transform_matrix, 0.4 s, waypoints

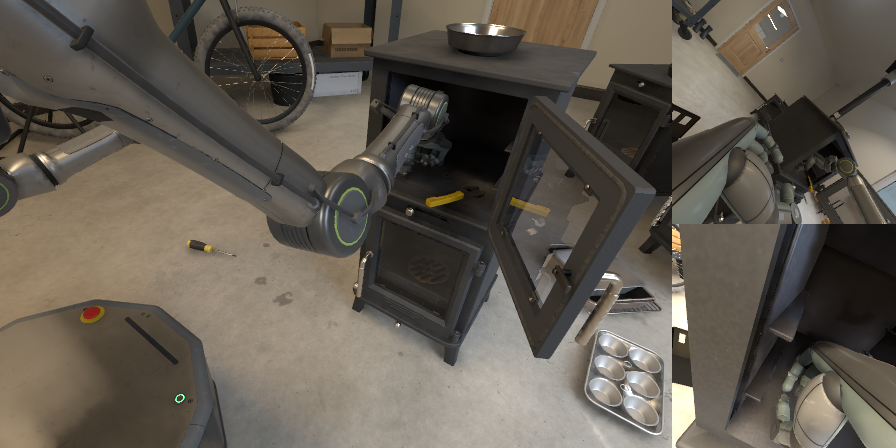R 812 -265 505, 9 21 -97, 100 -2 9, 8, tips 20 37 127, 22 72 129, 8 52 87, -12 49 79, -25 48 70. L 581 72 603, 0 -100 0, -100 0 1, 19, tips 20 -30 128, 20 -82 130, 7 -51 88, -12 -48 78, -26 -47 71. Camera 55 -580 921, 66 46 -59, 59 -81 3
right matrix: -0.001 0.996 0.088 0.812 0.977 -0.018 0.211 -0.265 0.212 0.086 -0.974 0.505; gripper: 0.008; thumb: 0.020 0.037 0.127; index: 0.022 0.072 0.129; middle: 0.008 0.052 0.087; ring: -0.012 0.049 0.079; little: -0.025 0.048 0.070
left matrix: 0.006 -1.000 0.000 0.581 -0.001 0.000 -1.000 0.072 1.000 0.006 -0.001 0.603; gripper: 0.019; thumb: 0.020 -0.030 0.128; index: 0.020 -0.082 0.130; middle: 0.007 -0.051 0.088; ring: -0.012 -0.048 0.078; little: -0.026 -0.047 0.071

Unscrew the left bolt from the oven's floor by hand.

right matrix: -0.001 0.996 0.088 0.812 0.977 -0.017 0.211 -0.265 0.212 0.087 -0.974 0.505; gripper: 0.000; thumb: 0.020 0.049 0.124; index: 0.024 0.059 0.126; ring: -0.012 0.049 0.078
left matrix: 0.006 -1.000 0.001 0.580 -0.001 -0.001 -1.000 0.072 1.000 0.006 -0.001 0.602; gripper: 0.020; index: 0.020 -0.082 0.129; little: -0.026 -0.047 0.070
